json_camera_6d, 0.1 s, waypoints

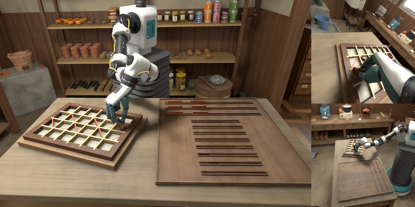R -134 65 821, 8 92 37, -87 25 -42, 0, tips 15 40 124, 21 55 125, 4 54 123, -9 38 59, -21 38 55. Base. Camera 531, -3 -87 -50
{"arm": {"position": [-0.134, 0.065, 0.821], "rotation": [0.486, 0.287, -0.826, -0.870, 0.250, -0.425], "gripper": 0.000, "thumb": [0.015, 0.040, 0.124], "index": [0.021, 0.055, 0.125], "middle": [0.004, 0.054, 0.123], "ring": [-0.009, 0.038, 0.059], "little": [-0.021, 0.038, 0.055]}, "base": [0.000, 0.000, 0.000]}

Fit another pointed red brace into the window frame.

{"arm": {"position": [-0.134, 0.073, 0.825], "rotation": [0.483, 0.271, -0.833, -0.872, 0.235, -0.429], "gripper": 0.000, "thumb": [0.016, 0.053, 0.119], "index": [0.020, 0.049, 0.123], "middle": [0.004, 0.049, 0.121], "ring": [-0.010, 0.038, 0.059], "little": [-0.020, 0.038, 0.055]}, "base": [0.000, 0.000, 0.000]}
